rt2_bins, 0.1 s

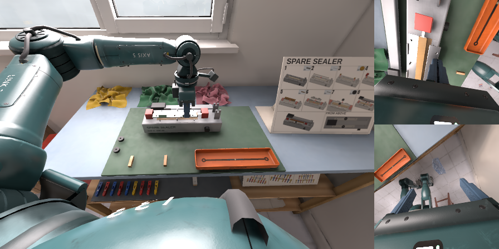R 337 -341 305, 0 1 -100, 0 -100 -1, 110. L 463 142 120, 0 0 -100, -94 -33 0, 2. Base. Head 18 45. Camera 107 25 438, 67 22 -71, 31 -95 0

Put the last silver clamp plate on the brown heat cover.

0 128 128 128 128 128 128 0 129 127 126 128 128 128 255 128 128 128 128 128
